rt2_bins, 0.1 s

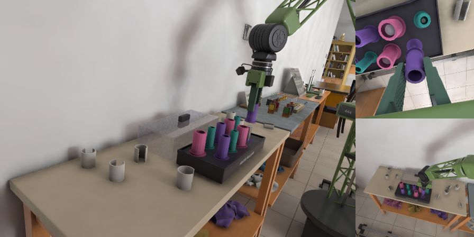R 949 100 151, 0 0 -100, -84 -55 0, 30. Base. Camera 1486 744 332, -36 -89 -29, -93 34 11

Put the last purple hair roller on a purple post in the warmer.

0 128 128 127 128 128 128 196 128 128 128
